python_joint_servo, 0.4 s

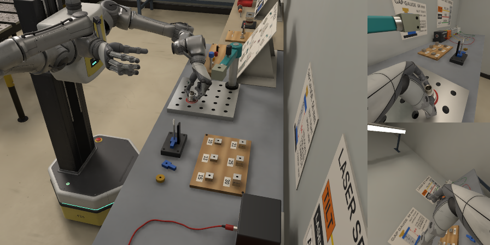R joints -29 107 62 144 -145 90 -8, 494 -405 1188, 99 13 -3, 13 -99 8, 104, tips 9 -10 133, 25 112 135, 7 113 135, -11 113 131. L joints 66 31 -57 107 64 -57 60, 601 -130 885, -29 -43 -85, -82 58 -1, 14, tips 16 -27 122, 19 -65 124, 6 -49 67, -11 -46 60. Torso joints 576. Base. Camera 839 -1267 1621, -19 78 -60, 97 24 0
right.servo_j([-0.503, 1.876, 1.075, 2.515, -2.529, 1.573, -0.141])
right.gripper.move(0.104)
right.move_thumb(0.009, -0.010, 0.133)
right.move_index(0.025, 0.112, 0.135)
right.move_middle(0.007, 0.113, 0.135)
right.move_ring(-0.011, 0.113, 0.131)
left.servo_j([1.158, 0.543, -0.997, 1.869, 1.119, -0.997, 1.046])
left.gripper.move(0.014)
left.move_thumb(0.016, -0.027, 0.122)
left.move_index(0.019, -0.065, 0.124)
left.move_middle(0.006, -0.049, 0.067)
left.move_ring(-0.011, -0.046, 0.060)
torso.move(0.576)
base.move(0.000, 0.000, 0.000)

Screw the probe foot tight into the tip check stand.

right.servo_j([-0.501, 1.867, 1.077, 2.516, -2.529, 1.571, -0.147])
left.servo_j([1.158, 0.547, -0.996, 1.867, 1.118, -0.998, 1.043])
left.gripper.move(0.024)
left.move_thumb(0.015, -0.023, 0.122)
left.move_index(0.017, -0.077, 0.122)
left.move_middle(0.006, -0.047, 0.076)
left.move_ring(-0.011, -0.044, 0.069)
base.move(0.000, 0.000, 0.001)
